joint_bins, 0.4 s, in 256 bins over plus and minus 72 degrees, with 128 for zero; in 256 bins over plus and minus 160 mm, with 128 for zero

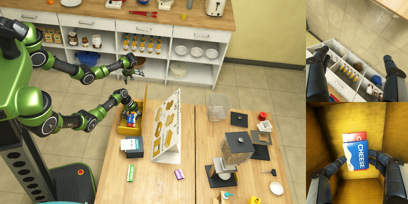R joints -42 35 46 -40 -67 -103, 581 134 843, 1 -1 -100, -91 41 -1, 50, tips 0 -33 145, 12 34 146, -12 34 146. L joints 18 36 55 -13 -101 -16, 688 443 902, 45 16 -88, -89 4 -45, 126, tips 0 75 145, 12 -74 147, -12 -74 147. Torso joints 703. Base. Camera 262 -1015 2395, 25 61 -76, 95 -31 6

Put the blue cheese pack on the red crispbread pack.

128 128 127 128 128 128 70 128 125 129 128 130 128 128 130 129 128 128 128 128 128 128 255 128 128 128 128 128 128 128 128 128 128 128 128 128
